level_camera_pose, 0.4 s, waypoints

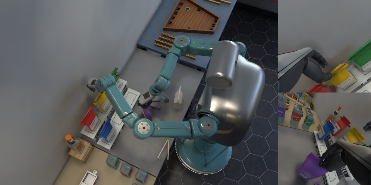R -51 1462 648, 0 100 -1, -96 0 -27, 2, tips 15 38 124, 21 54 126, 4 56 125. L -310 1292 678, 1 100 2, 90 0 -44, 27, tips 15 -26 124, 21 -68 126, 4 -68 125. Base. Camera 1641, -6 89 45, 100 6 0
R487865412500600499404500473002t500500500i500500500m500500500 L422823419501600502590500456027t500500500i500500500m500500500 B500500500

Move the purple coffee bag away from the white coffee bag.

R487867412500600499404500473000t501509497i499494497m501498498 L422823419501600502590500456028
